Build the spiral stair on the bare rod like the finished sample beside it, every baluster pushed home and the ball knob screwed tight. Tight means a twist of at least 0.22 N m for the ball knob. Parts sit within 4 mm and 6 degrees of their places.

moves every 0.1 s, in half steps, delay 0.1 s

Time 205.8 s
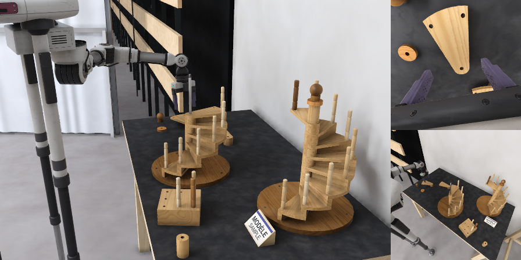C521 R486665746509599487584499555089e394595733

R498542508
R499516503
R501500502502500499500
hold
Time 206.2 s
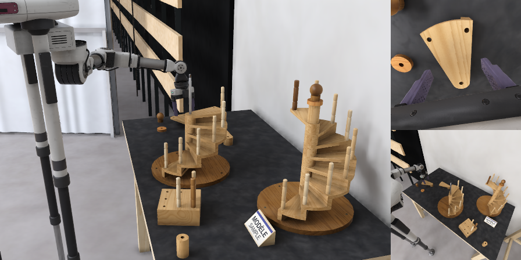C521 R486670747509599487583499556089e394598733

R500500500
R506510491
R516530476
R520546468
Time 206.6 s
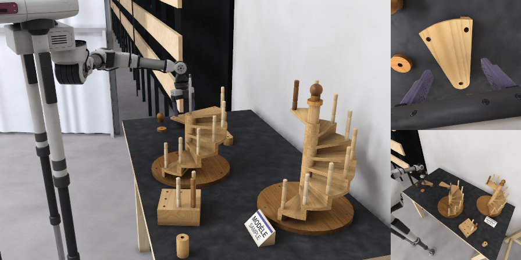C521 R487672745509599488583499556089e395599733

R514550474
R507538489500498500500
R501520497
hold
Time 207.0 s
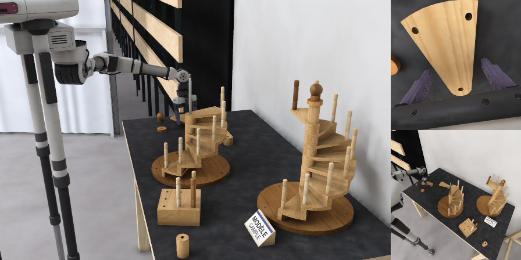C521 R489680742509599487583499556089e398603732

hold
R500498500500500500460
R500500500500500500460
R500500500500500500460
hold
R500500500500500500460
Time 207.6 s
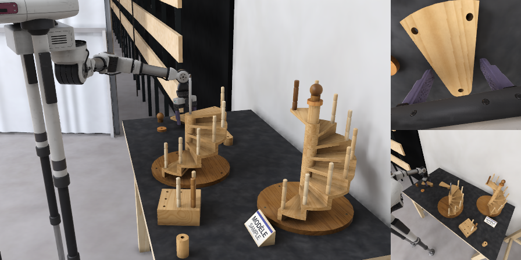C521 R489680742509599488583499556070e398602732

R500500500500500500460
R500494500500500500490
R501462494500502500490
R503424486500506500490
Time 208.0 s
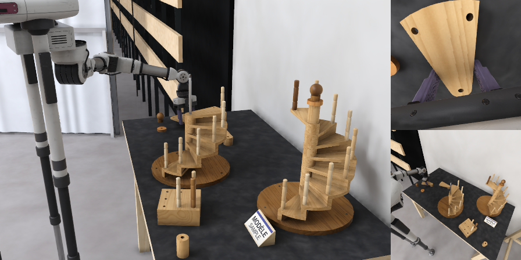C521 R489679742509599487583499556061e397601732

R505398459500514500500
R507394429500522500500
R508396408500530500500
R511398401500532500500e512452497
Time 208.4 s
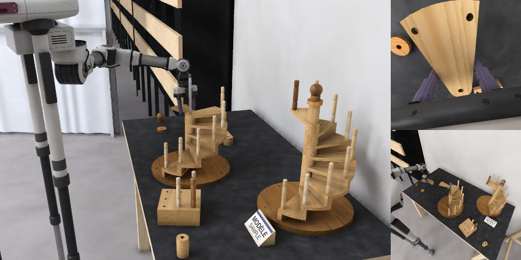C521 R490660732508599487588499547061e396590733

R510400399498532501500e520456494
R511402398498532501500
R510400399500532500500
R510402399500532500500
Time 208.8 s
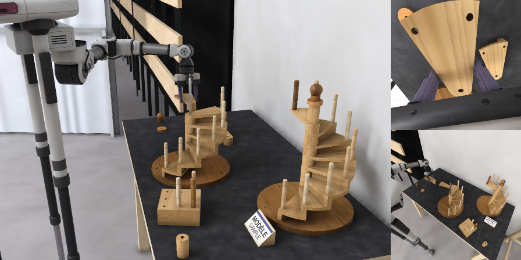C521 R492640712505599486597499526061e401581731

R511400401498532501500
R511400401498532501500
R511400401500532500500
R510402399500532500500
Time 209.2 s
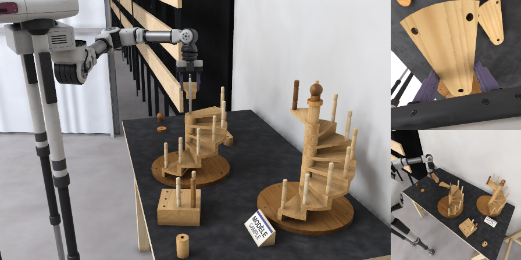C521 R494621692501599485600499504061e409570727

R510402399500532500500
R511404398498532501500e558458461
R511406398500532500500e562462456
R512410395500532500500
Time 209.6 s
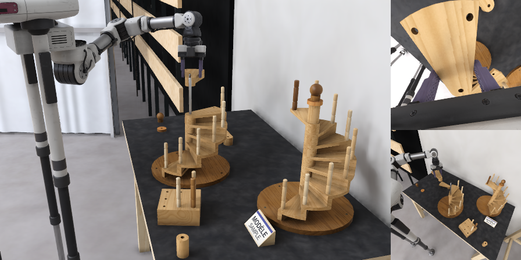C521 R496601671498599485598500482061e421561719

R511414391500532500500
R513420385500532500500
R512432381500532500500
R512444384500530500500
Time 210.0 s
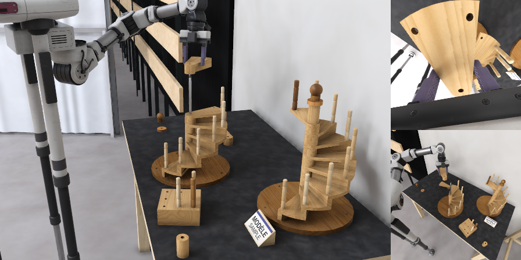C521 R498584649494599486592500460061e434553706

R509474406500524500500
R507500436499516498500
R504514469497508499500
R501510490
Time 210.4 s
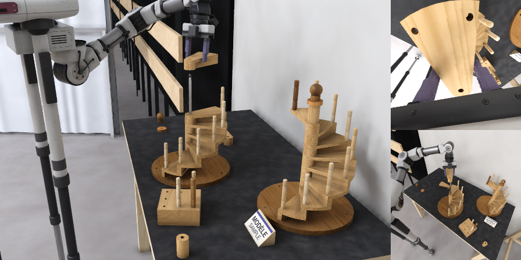C521 R500580632493599487585500447061e441551698

hold
hold
hold
R501508502
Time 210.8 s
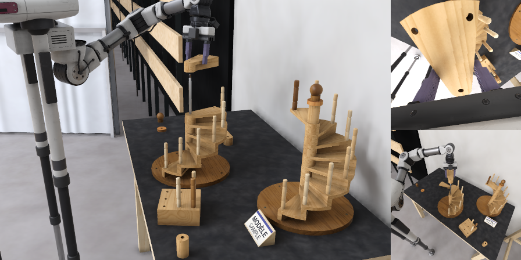C521 R500581632492599486585499447061e442551698

R501516502
R500522500
R500524500
R500526500
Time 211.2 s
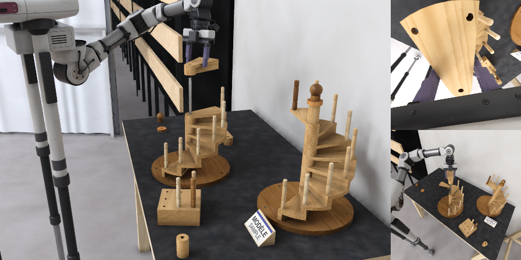C521 R500585632492599487585499447061e442553699

R498526501
R500516500502500499500
hold
hold
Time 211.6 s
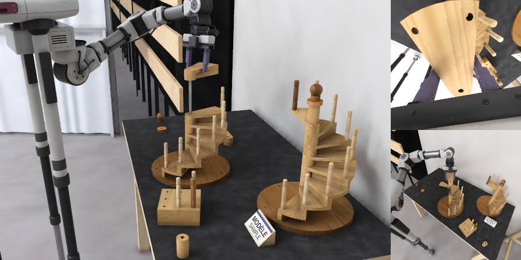C521 R500589632493599487585499447061e442554700

R498500501
hold
hold
R500530500
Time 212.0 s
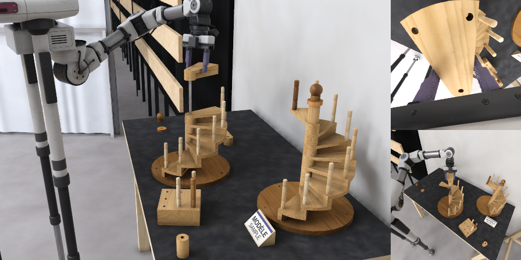C521 R500589632493599487585499447061e441554700

R500566500
R500598500e508552521
R498606501e508556521
R498606501
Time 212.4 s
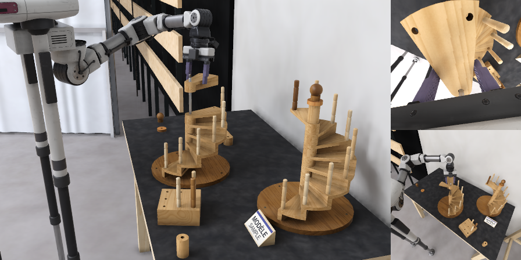C521 R500605632493599487585499447061e443563703

R498596501500500500500
R500574500
R500552500
R500526500
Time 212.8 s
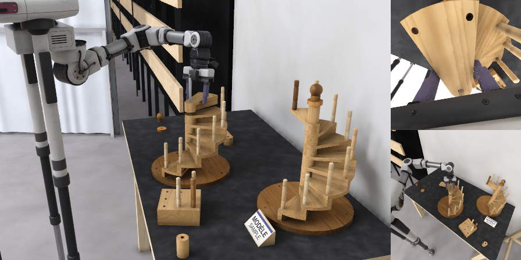C521 R500621632493599487585499447061e444570705

hold
hold
R498502501500500500512
hold
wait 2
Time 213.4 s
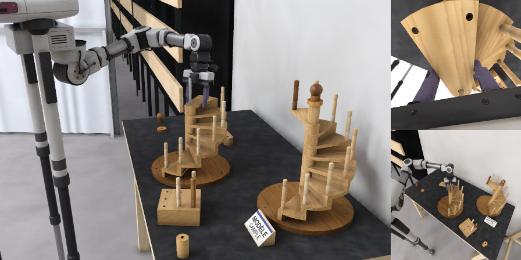C521 R500622632493599487585499447063e444570705

hold
hold
R502480499
R502446499
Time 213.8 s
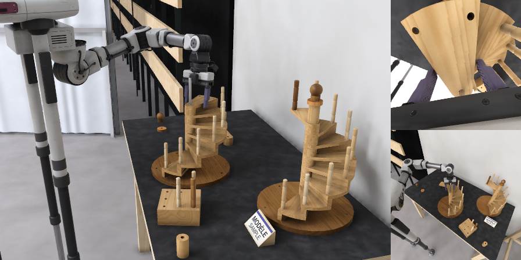C521 R500622632492599487585500447073e443570705

R496414486
R484402463502500499500
R471430431503500498500
R459482405503500498500
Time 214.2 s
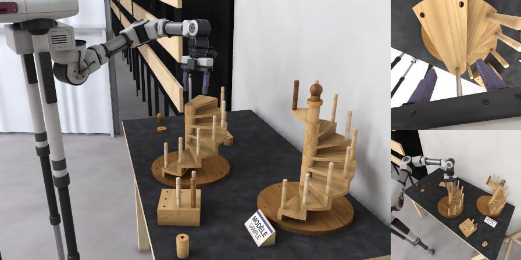C521 R497605625494599488585499447073e444560701

R453526388503500498500
R451544385505500497500e544498439
R454546382505500497500e556522431
R457546380505500497500e561534421
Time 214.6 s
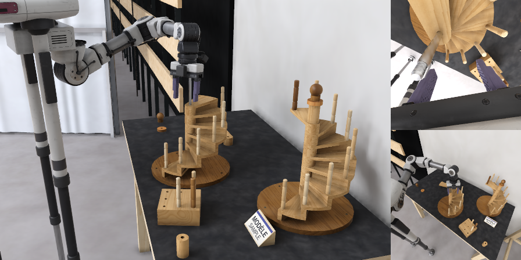C521 R488612602496600492585499447073e453560689

R471548379503500498500e558528409
R490548379505500497500e553518393
R511548379505500497500e547516383
R529546377
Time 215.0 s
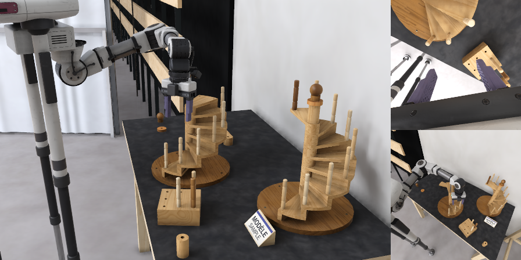C521 R485621578497600495585500447073e464565668

R540546380502500496500
R543546381504500495500
R542548383504500495500
R542550386504500495500
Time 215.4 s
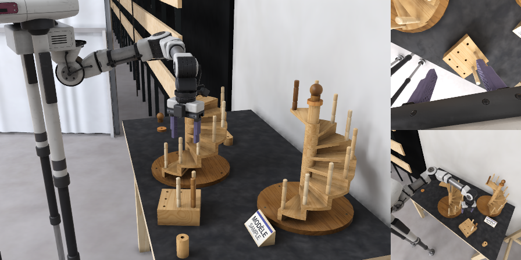C521 R493630554499600498585500447073e469570642

R534558412
R522562446
R513552480501500497500
R507528496
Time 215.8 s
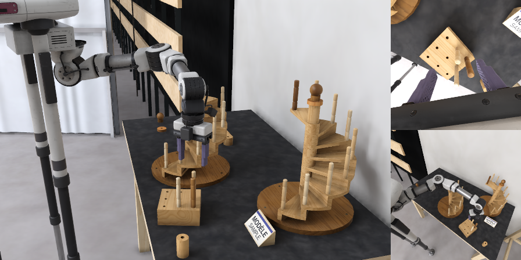C521 R498642541500600500585500447073e468577626

hold
hold
hold
R500528500500500500462
R500556500
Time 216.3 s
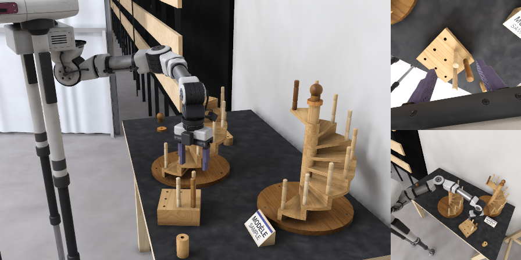C521 R498643541501600499585499447073e468578626

R499570498
R500558500
R499534498
R500514500
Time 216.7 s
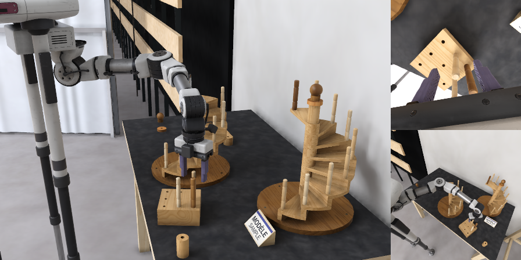C521 R498655541501600500585499447048e469584626

hold
hold
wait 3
R500498500500500500466
hold
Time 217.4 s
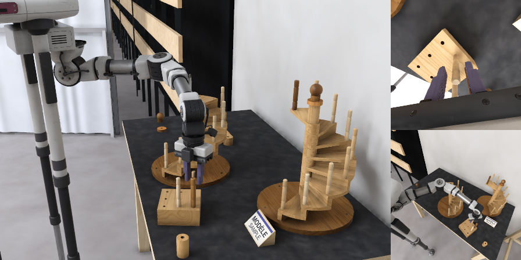C521 R498656541501600500585499447035e469584626

hold
hold
hold
hold
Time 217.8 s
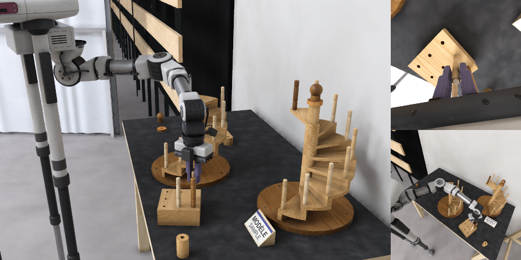C521 R498655541501600500585499447012e469584626

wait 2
R500482500
R500448500
R500410500
R499384503
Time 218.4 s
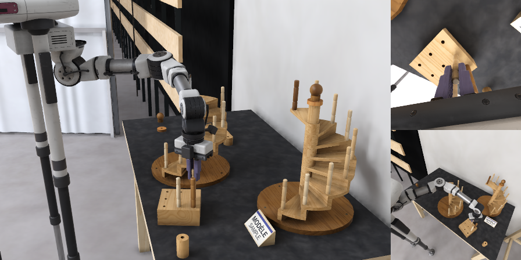C521 R498649541501600499585499447012e469579626

R503376512
R508376531
R510390557
R516406585
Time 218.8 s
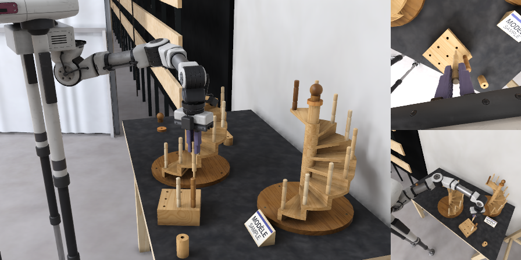C521 R499625545501600499585499447012e467567632

R520424603
R522432609
R523436611
R523436611e485478588
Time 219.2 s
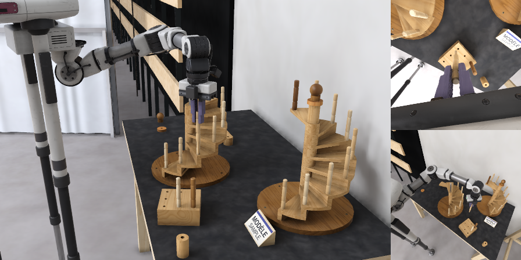C521 R502609565501600499585499447012e465559650

R522438614e480478584
R522440614e476478582
R522446616
R524452620
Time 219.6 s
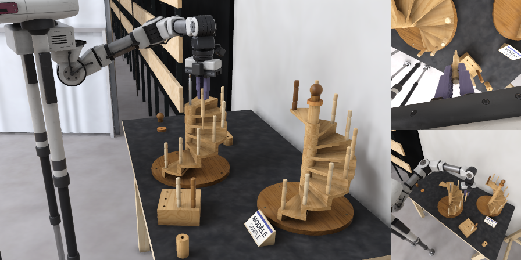C521 R507597588501600499585499447012e460555666

R523464623
R524470624
R525474626
R525476626
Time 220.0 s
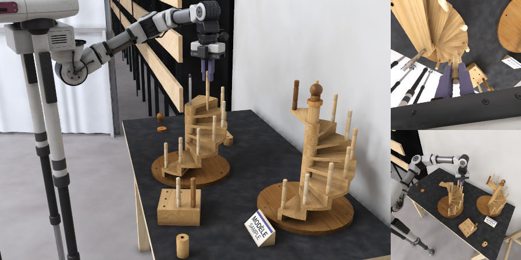C521 R511590612501600500585499447012e454553681

R524476624
R523476623
R520492603
R513520570
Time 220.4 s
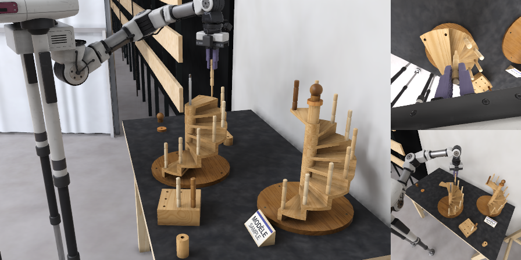C521 R516585637501600500585499447012e447553692

R508532535
R503522512
hold
hold
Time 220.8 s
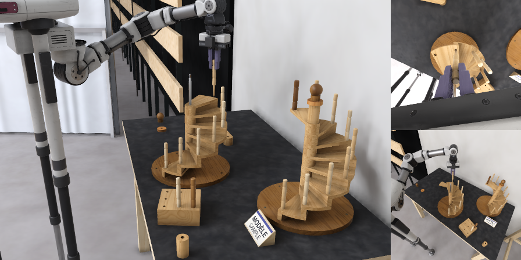C521 R517589644501600500585499447012e446555695

hold
R500508500
R499518498
R499526498
